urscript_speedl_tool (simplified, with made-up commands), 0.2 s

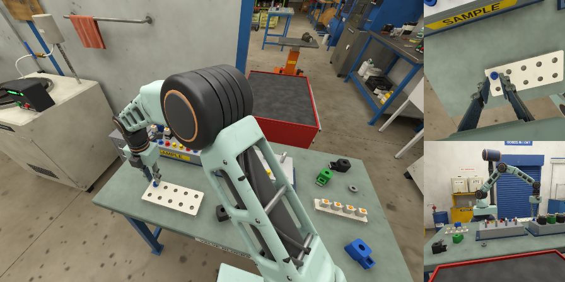R -233 577 389, 0 100 0, 96 -1 -29, 28. Base. Head 17 44. Camera 640, 0 69 72, 100 0 0

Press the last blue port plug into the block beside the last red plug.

speedl(in_tool([0.001, 0.001, 0.058, 0.00, 0.00, 0.00]), a=5)
rq_move(204)
set_base([0.000, 0.000, 0.00])
set_head([0.00, 0.00])
